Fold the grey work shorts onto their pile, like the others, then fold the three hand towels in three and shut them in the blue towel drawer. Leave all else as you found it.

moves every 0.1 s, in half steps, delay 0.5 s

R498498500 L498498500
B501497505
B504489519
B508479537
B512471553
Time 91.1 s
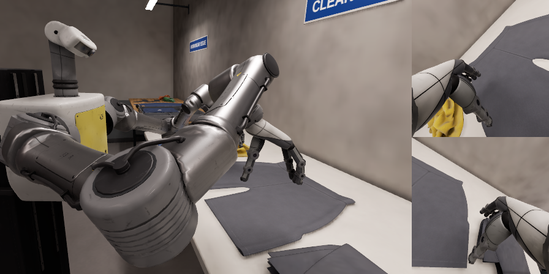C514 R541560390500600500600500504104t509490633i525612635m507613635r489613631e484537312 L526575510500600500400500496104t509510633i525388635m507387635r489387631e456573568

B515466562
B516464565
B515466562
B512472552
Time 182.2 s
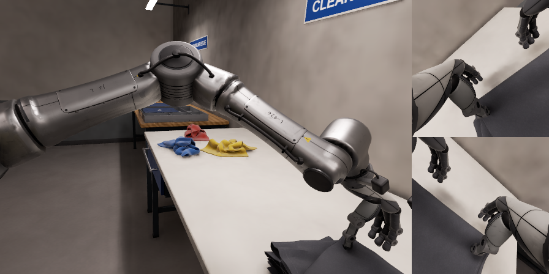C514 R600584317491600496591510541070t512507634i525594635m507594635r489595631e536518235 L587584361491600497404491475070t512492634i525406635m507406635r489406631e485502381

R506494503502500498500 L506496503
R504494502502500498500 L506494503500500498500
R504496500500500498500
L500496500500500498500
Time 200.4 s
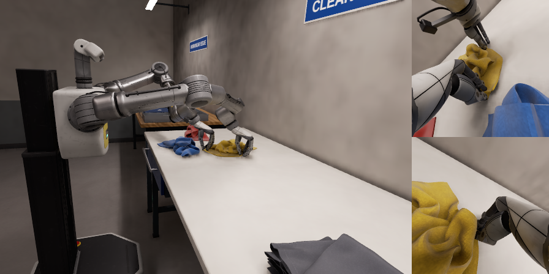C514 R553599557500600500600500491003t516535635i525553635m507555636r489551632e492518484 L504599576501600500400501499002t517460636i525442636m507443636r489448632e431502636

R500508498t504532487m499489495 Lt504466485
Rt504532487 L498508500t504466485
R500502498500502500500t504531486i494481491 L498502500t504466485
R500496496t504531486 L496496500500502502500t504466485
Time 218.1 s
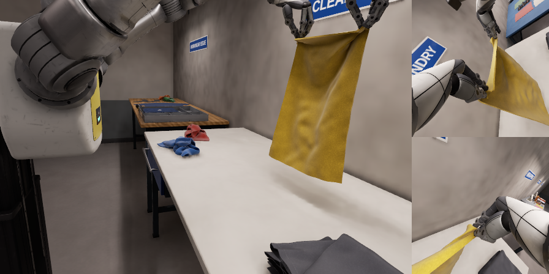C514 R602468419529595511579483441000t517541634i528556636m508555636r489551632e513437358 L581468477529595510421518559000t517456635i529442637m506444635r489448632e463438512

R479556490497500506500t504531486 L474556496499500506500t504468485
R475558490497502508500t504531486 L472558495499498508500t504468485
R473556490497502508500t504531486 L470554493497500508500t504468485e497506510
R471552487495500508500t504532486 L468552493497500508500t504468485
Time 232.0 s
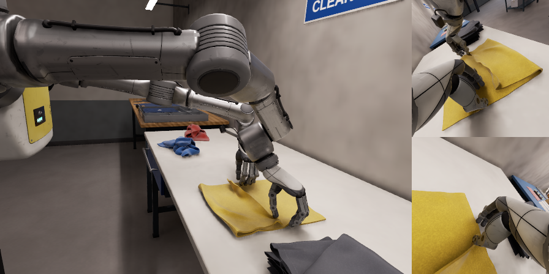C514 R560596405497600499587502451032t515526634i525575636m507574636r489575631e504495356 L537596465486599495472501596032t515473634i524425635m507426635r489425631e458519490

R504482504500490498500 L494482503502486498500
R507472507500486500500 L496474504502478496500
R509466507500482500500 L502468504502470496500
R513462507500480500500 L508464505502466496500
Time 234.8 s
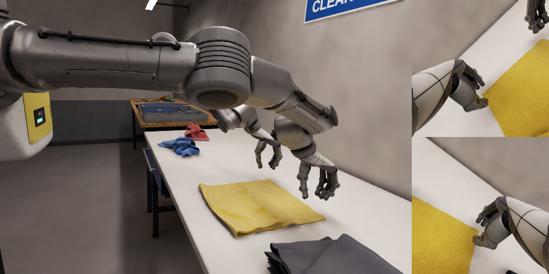C514 R583585418499600500597501526032t515526634i525575636m507574636r489575631e504501351 L562585474498600500401498484032t515473634i524425635m507426635r489425631e463485475

R496496502
hold
L494498501500498500500
hold
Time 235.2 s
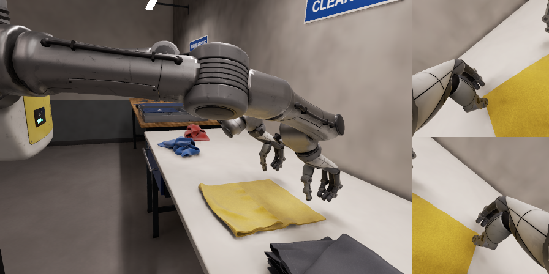C514 R585587419500600500594500533032t515526634i525575636m507574636r489575631e504505352 L566587474500600500405499468032t515473634i524425635m507426635r489425631e463491475

hold
R494496503
hold
hold
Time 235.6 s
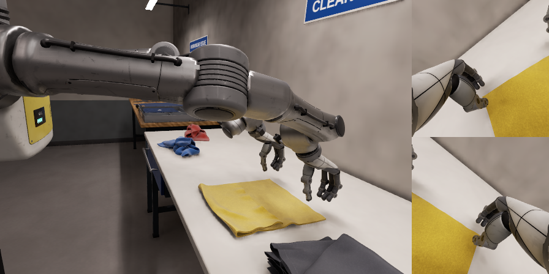C514 R586587419500600501594500533032t515526634i525575636m507574636r489575631e504506352 L566587474500600500406500467032t515473634i524425635m507426635r489425631e463492475

hold
R494502501 L494502499
R494506499 L494508499e501530508
R496516500 L494518499e499540512
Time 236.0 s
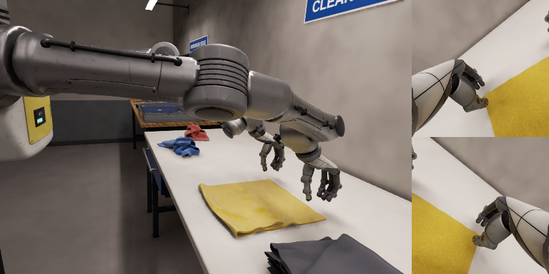C514 R585587419500600501594500533032t515526634i525575636m507574636r489575631e504506352 L566587474500600500406500466032t515473634i524425635m507426635r489425631e463492475

R498524500 L494526501
R496532502 L494532501
R498532500 L496532502e497564516
R496534500 L494532499e492568521
R496530500 L494530503500500498500e493562513
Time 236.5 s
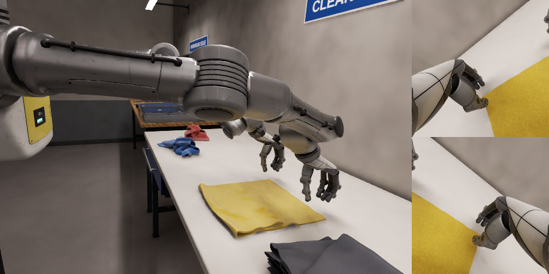C514 R585588419500600501594500533032t515526634i525575636m507574636r489575631e504506352 L566588474500600500406500466032t515473634i524425635m507426635r489425631e463493475

R496520500 L494522501e496548502
R494512499 L494512499e496534498
L494504499e498526496
hold
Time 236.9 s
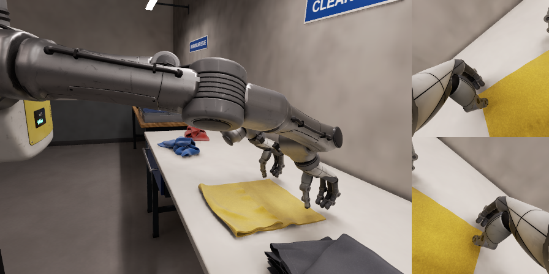C514 R586594419500600501594500533032t515526634i525575636m507574636r489575631e503511354 L566594474499600500406499466032t515473634i524425635m507426635r489425631e463501477

hold
hold
R494500499t500500501i500497500m500498500r500498500 L492502499t500498500i500501500m500501500r500502500
R492502499t501503501i500494500m500494500r500495500 L490504499t501495500i500505500m500504500r500505500
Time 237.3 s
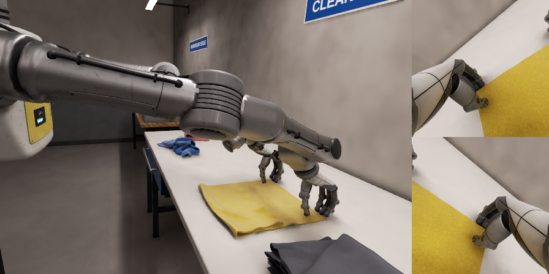C514 R586599419500600501594500533032t515526634i525575636m507574636r489575631e502515356 L566599474500600500406500466032t515473634i524425635m507426635r489425631e462509480

R492504499t501504501i500494500 L490504499m500504500r500505500e498520504
R492506499t501505500i500494500m500494500r500495500 L490506499t501496500i500505500m500504500r500505500e497522506
Rt501505500i500494500m500494500r500495500 L492506499t501497500i500505500m500504500r500505500e498522504
R492508501t501505500i500494500m500494500r500495500 L492506499t500497500i500505500m500504500r500505500e500514500
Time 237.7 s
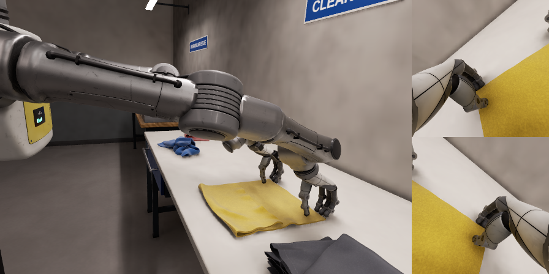C514 R585599419500600501594500533032t515527634i525575636m507574636r489575631e502515356 L566600474500600500406500466032t515473634i524425635m507426635r489425631e462509480

Rt501505500i500493500m500494500r500495500 L492506499i500505500m500504500r500505500
R492506499t501506500i500493500m500494500r500495500 L492506499t500497500i500505500m500504500r500505500
R492506499t501506500i500493500m500494500r500495500 L494506499t500497501i500505500m500504501r500505500
Rt501506500i500493499m500494500r500495500 L494506499i500505500m500504501r500505500
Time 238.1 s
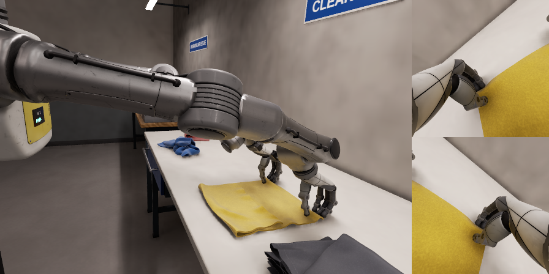C514 R585599419500600501594500533020t515531635i525567636m507567636r489569631e502515355 L565600474500600500406500466021t516468634i524431635m507430635r489431631e461510482

R494508499t501506499i499492498m500494499r500495500 L492506497t501496500i500505500m500505500r500505500
R492508499t500503499i499495499r500495500 Lt501495500i500506500m500506500r500506500
Rt502514496i497491497m499495497r500493500 Lt501495500i500506500m500506500r500506500
Rt503525491i496485494m499492496 L494506499t500499500i500507499m500506500r500505500
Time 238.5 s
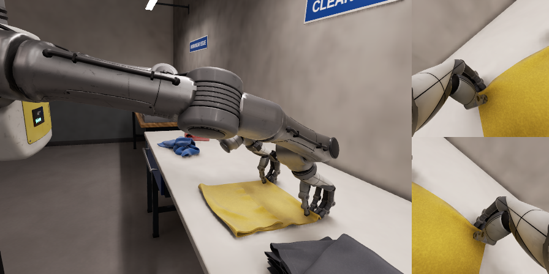C514 R584599418500600501594500533007t516536635i525559636m507559636r489562631e502514355 L564600474500600500406500467012t516465634i525437636m507436635r489437631e461510483

Rt504534486i495481492m499490495 Lm500508499
Rt504533486 Lt501491498i499506498m500504498
Rt504533486m499489495 Lt503478493i497511496m499506496
Rt504534485m499489494 Lt504468487i495517492m499509494
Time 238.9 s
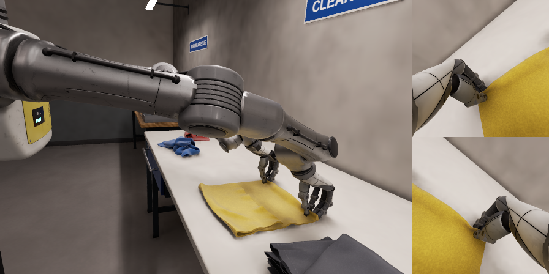C514 R583599419500600501594500533002t516537635i525555636m507556636r489556631e503514354 L564600474500600500406500466004t516462635i525443636m507441636r489444632e461509484

Rt504534485 L496508500t504466486i495519492m499511494
Rt504534485 Lt504467486
Rt504534485 Lt504467486
Rt504534485 Lt504467485i497519491
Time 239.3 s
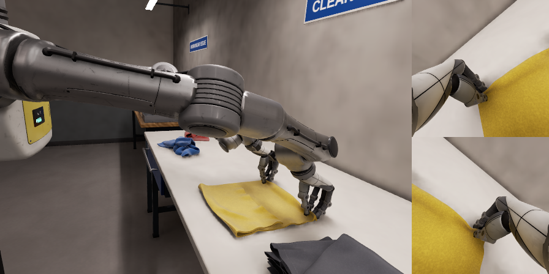C514 R583599419500600501594500533000t516538635i526554636m507556636r489552632e503513354 L564599474500600500406500467003t516463635i526445636m507443637r489448632e461509484

R496506500t504534485i494481491 Lt504467485
R494502499t504534485 L494504499t504467485
R492496499t504534485 L492496499t504467486
R488486497t504533486 L488486499t504468486
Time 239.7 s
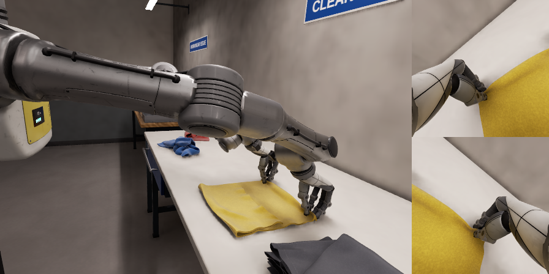C514 R583599419500600501594500533000t516538635i526554636m507555636r489552632e503514354 L563599473500600500406500467001t517461635i523445636m507442637r489448632e461509484

R482472494t504533486 L484474497t504468486
R476460494t504533486 L478462494t504468486
R473456492t504533486 L472456493t504468486
R469460491t504533486 L469460491t504468486
R469462491t504533486 L469464491t504468486
R467464491t504533485 L467466491t504468486e493460513
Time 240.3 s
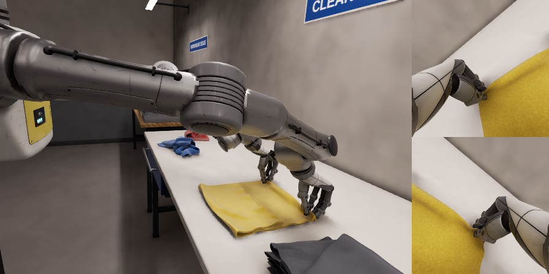C514 R582599418500600501594500533000t517539635i527555636m507556636r489552632e503512352 L563599473500600500406500466001t517460635i524445636m507442637r489448632e461507486

R463464489t504533485 L463464491t504468486
R461466488t504533485 L461466488t504468486
R461468488t504533486 L461468488t504468486
R461470488t504533486 L461472488t504468486
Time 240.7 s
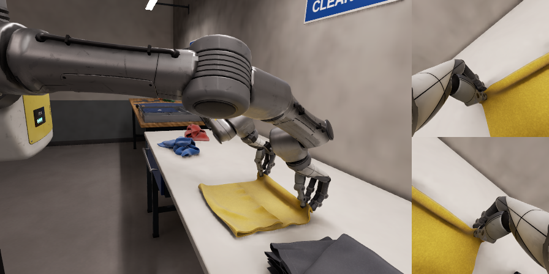C514 R578591416501600501594499533000t517539635i527555636m507556636r489552632e504502346 L559591472501600500406501467001t517460635i524445636m507442637r489448632e459498491

R461472488t504533485 L459476490t504468486
R459476488t504533485 L459476488t504468486e491472509
R459476488t504533485 L459478488t504468486
R461480488t504533486 L461482488t504468486
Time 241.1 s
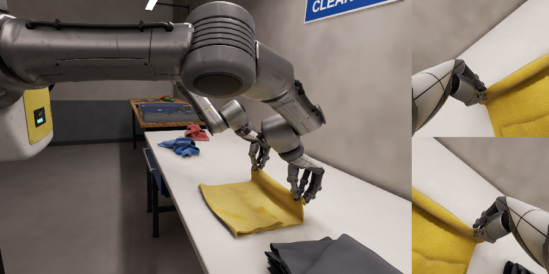C514 R571584414501600501594499533000t517539635i527555636m507556636r489552632e503493340 L552584469501600500406501466001t517460635i524445636m507442637r489448632e457488496

R465486489t504533486 L465486491t504468486
R474490494t504533485 L474490494t504468486
R482492496t504532485 L484494497t504468486
Rt504532485 L492496497t504468486
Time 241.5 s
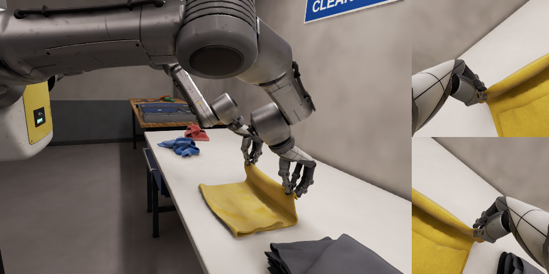C514 R564579411501600501594499533000t517540635i527555636m507556636r489552632e502487335 L544579467501600500406501466001t517460635i524445636m507442637r489448632e454482500

Rt504532486 Lt504468486
Rt504532486 L496498500t504468486
Rt504533486 Lt504468486
Rt504533486 Lt504468486
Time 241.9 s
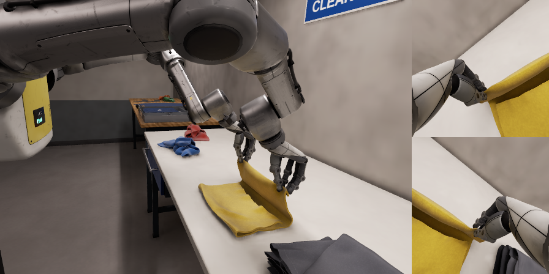C514 R557576409501600501594499533000t517540635i527555636m507556636r489552632e501483331 L537576464501600500406501466001t517460635i524445636m507442637r489448632e452478503

Rt504533486 Lt504468486
Rt504532485 L498498502t504468486
R498500500t504532485 Lt504468486
Rt504532485 L496498502t504468486
Rt504532486 L496498502t504468486
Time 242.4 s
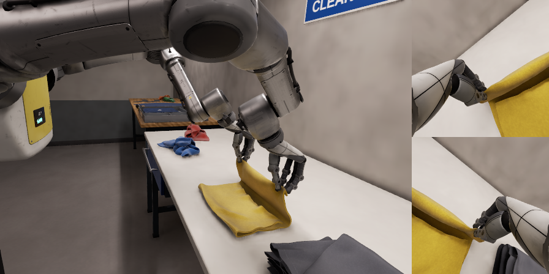C514 R556575409500600501594500533000t517540635i527555636m507556636r489552632e500482330 L537576464500600500406500466001t517460635i524445636m507442637r489448632e452477503

Rt504533486 Lt504468486
Rt504533486 Lt504468486
Rt504533486 Lt504468486
Rt504532485 Lt504468486
Rt504532485 Lt504468486
Rt504532485 Lt504468486
Rt504532486 Lt504468486
Rt504532486 Lt504468486
Rt504533486 Lt504468486
Rt504533486 Lt504468486
Rt504533486 Lt504468486
Rt504532485 Lt504468486
Rt504532485 Lt504468486
Rt504532485 Lt504468486
Rt504532486 Lt504468486
Rt504532486 Lt504468486
Rt504533486 Lt504468486
Rt504533486 Lt504468486
Rt504532486 Lt504468486
Rt504532485 Lt504468486
Rt504532485 Lt504468486
Rt504532485 Lt504468486
Rt504532486 Lt504468486
Rt504533486 Lt504468486
Rt504533486 Lt504468486
Rt504533486 Lt504468486
Rt504532485 Lt504468486
Rt504532485 Lt504468486
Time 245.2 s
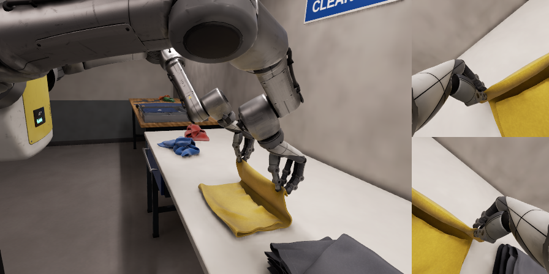C514 R556576409500600501594500533000t517540635i527555636m507556636r489552632e500482330 L537576464500600500406500466001t517460635i524445636m507442637r489448632e452477503

Rt504532485 Lt504468486
R494500499t504532486 L494500499t504468486
R490502497t504533486 L490504499t504468486
R480508494t504533486 L482508496t504468486
R474512494t504532486e500500500 L474512494t504468486
R469518491t504532485 L467518491t504468486
R465520489t504532485 L465522491t504468486e502512502
R461524488t504532486 L463524489t504468486
R463524489t504532486 L463524489t504468486
R463524491t504532486 L463526489t504468486
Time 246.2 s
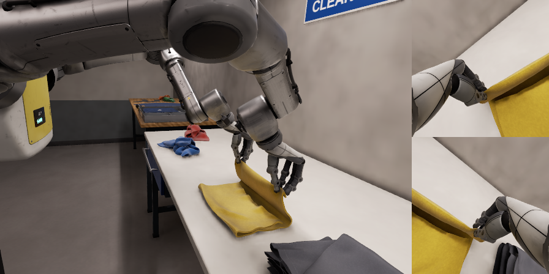C514 R555577408500600501594500533000t517540635i527555636m507556636r489552632e500482329 L535577464500600500406500466001t517460635i524445636m507442637r489448632e451478504

R463524491t504532486 L465526489t504468486
R463524489t504532486 L465526491t504468486
R465524489t504532486 L465526489t504468486e502518502
R465524489t504532486 L465526489t504468486e504516496
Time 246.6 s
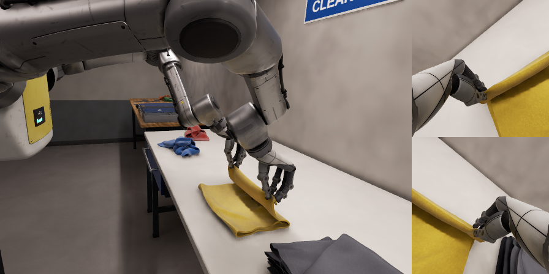C514 R548581406500600501594499533000t517540635i527555636m507556636r489552632e500483328 L528581461500600500406501466001t517460635i524445636m507442637r489448632e451480505

R465526489t504532486 L465526489t504468486e504522498
R469526491t504532486 L469524491t504468486
R472522493t504532486 L472522493t504468486
R478516494t504532486 L478516496t504468486
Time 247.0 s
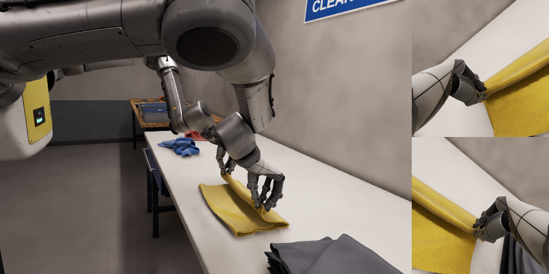C514 R541587404500600501594499533000t517540635i527555636m507556636r489552632e500485325 L521587459500600500406500466001t517460635i524445636m507442637r489448632e451484507

R486508497t504532486 L486508497t504468486
R492502499t504533486 L492504497t504468486
R494500499t504533486 Lt504468486
Rt504533486 Lt504468486
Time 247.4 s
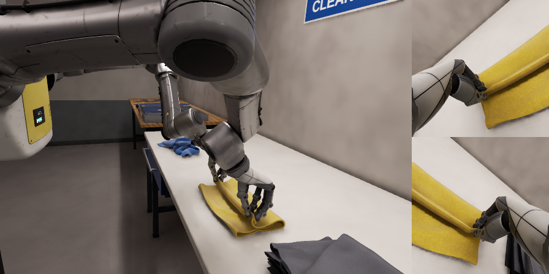C514 R535592401500600501594499533000t517540635i527555636m507556636r489552632e500488324 L515592456500600500406501466001t517460635i524445636m507442637r489448632e451488507

Rt504532485 Lt504468486
Rt504532486 Lt504468486
Rt502523490i496488495m499494496r500505501 Lt502477491i498512495m499506496r500495500
Rt500503497i499505499m499509499r500511500 Lt500497497i500495500m499492499r500489500
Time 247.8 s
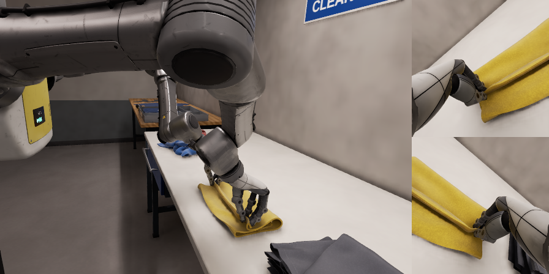C514 R532595400500600501594500533000t517540635i527555636m507556636r489552632e500490323 L512595455500600500406500466001t517460635i524445636m507442637r489448632e451490508

Rt498487500i500520501m499513500r500520500 Lt498512499i500482499m499484498r500480500
Rt497485500i499515499m499518500r500515500 Lt498515500i500482500m499485499r500485500
Rt497485501i498516499m500513500r500508499 Lt497515501i500484499m500489500
Rt499494500i498507499m500507499r500507500 Lt499506500r500493500
Ri499504500m500501500r500506500 Li500498500m500499500
hold
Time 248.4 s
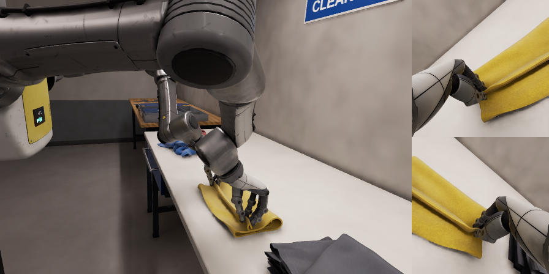C514 R532595400500600501594500533002t517540634i527556636m507559636r489557632e500490323 L512595455500600500406500466003t517460634i525443636m507439636r489443631e451490508

hold
Rt500501500
hold
hold
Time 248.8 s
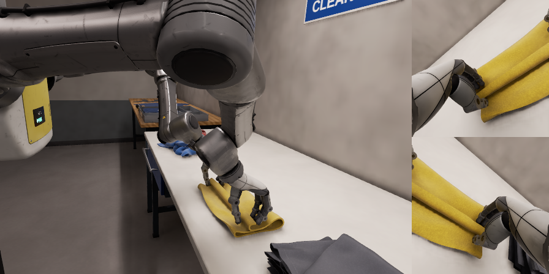C514 R532595400500600501594500533035t514525634i525576635m506577635r489572631e500490323 L512595455500600500406500466035t514475634i525424635m506424635r489427632e451490508

hold
hold
R496498500 L496498500500500502500
R494498499498500502500 L494498499
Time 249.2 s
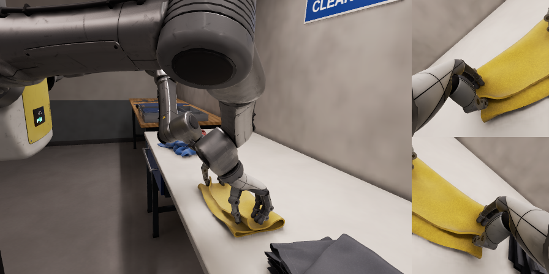C514 R532595400500600501594500533035t514525634i524577635m506576636r489577632e500490323 L512595455500600500406500466035t514475634i525424636m506424635r489423632e451490508

R490498497498500504500 L490498497500500504500
R486498497497500506500 L484498497497500506500
R482498496497500506500 L480498496497500506500
R478496496497500506500 L480496496497500506500
R478496494497500506500 L480496494
R478498494499500506500 L478498494498500504500e500492498
R478498494499500506500 L478500494497500506500
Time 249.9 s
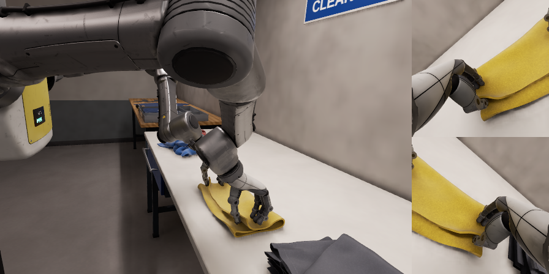C514 R531595400499600500594501533035t514525634i524577635m506576636r489577632e500490323 L511595455498600500406498466035t514475634i525424636m506424635r489423632e451489508

R478498494497500506500 L478498494499500506500
R478496494497500506500 L478496494499500506500
R478496494 L478496494497500506500
R478496494498500504500 L478496494497500506500
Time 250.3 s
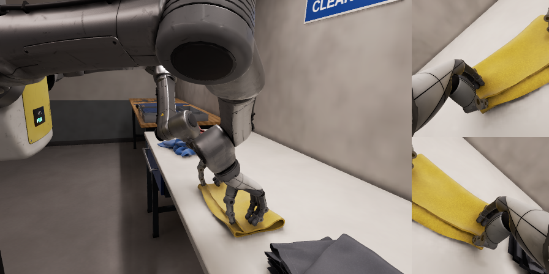C514 R527595399495600498594506533035t514525634i524577635m506576636r489577632e499489322 L507595454495600498406494467035t514475634i525424636m506424635r489423632e451488508

R478498494497500506500e500492502 L478496494
R478498494497500506500e500492502 L478498494500500504500
R478496494497500506500e500494500 L478498494497500506500
R480496494e500496500 L480496494497500506500
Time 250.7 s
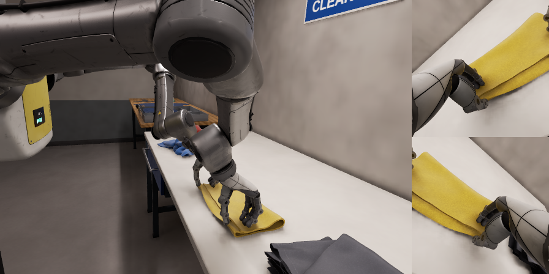C514 R523595397490599497594510533035t514525634i524577635m506576636r489577632e499488321 L503595452491600497406490467035t514475634i525424636m506424635r489423632e451487508

R482496496500500504500 L484496495498500504500
R486498497 L488498497500500504500
R490496499498500502500 L490496499
R492492497 L492492503
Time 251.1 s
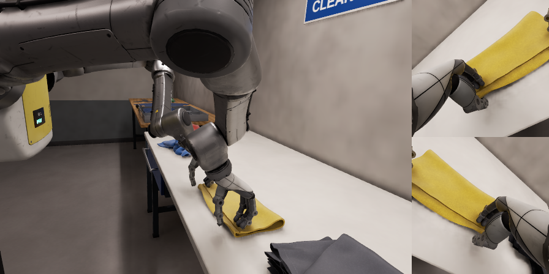C514 R519595395487599496593514533035t514525634i524577635m506576636r489577632e499487321 L499594451488599496407487467035t514475634i525424636m506424635r489423632e450486508

R494484499 L489484509
R492468497 L486468519
R492452497 L484454525e478458522
R494440497 L484442521e476448518
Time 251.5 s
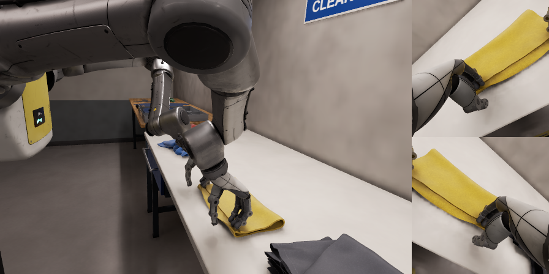C514 R516594394485599495593516533035t514525634i524577635m506576636r489577632e498486320 L496594450484599495407483467035t514475634i525424636m506424635r489423632e450485508

R496434500502498498500 L491434513500500498500e477444512
R504430502502500496500 L503428510502500496500e480446504
R512428505503500494500 L511430507503500494500e482448500
R519430508501500494500 L517430508503500494500e482450496
